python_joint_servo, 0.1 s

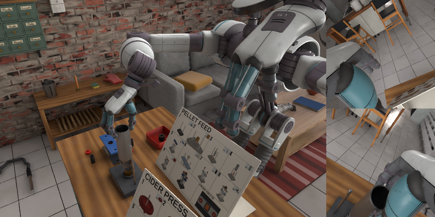R joints 116 27 -86 100 -122 81 -109, 781 43 272, 0 1 -100, 100 6 0, 49, tips 22 22 153, 34 91 155, 9 91 155. L joints 122 67 -53 92 73 -103 28, 680 524 576, 0 0 -100, -98 -19 0, 119, tips 21 14 152, 30 -130 154, 6 -130 154. Torso joints 477. Base. Camera 989 773 793, -40 -76 -51, -87 48 -3
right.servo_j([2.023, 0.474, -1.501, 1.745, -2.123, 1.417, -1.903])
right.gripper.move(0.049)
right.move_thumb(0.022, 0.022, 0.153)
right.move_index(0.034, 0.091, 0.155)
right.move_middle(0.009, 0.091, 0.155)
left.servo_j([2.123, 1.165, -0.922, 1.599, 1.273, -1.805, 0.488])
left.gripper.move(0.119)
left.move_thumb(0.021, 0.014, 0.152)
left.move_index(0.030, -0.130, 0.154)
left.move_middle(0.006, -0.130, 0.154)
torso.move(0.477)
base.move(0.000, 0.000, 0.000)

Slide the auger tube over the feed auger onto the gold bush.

right.servo_j([2.011, 0.476, -1.508, 1.753, -2.137, 1.410, -1.893])
right.gripper.move(0.035)
right.move_thumb(0.022, 0.040, 0.150)
right.move_index(0.033, 0.082, 0.154)
right.move_middle(0.009, 0.083, 0.152)
left.servo_j([2.123, 1.167, -0.922, 1.602, 1.274, -1.805, 0.489])
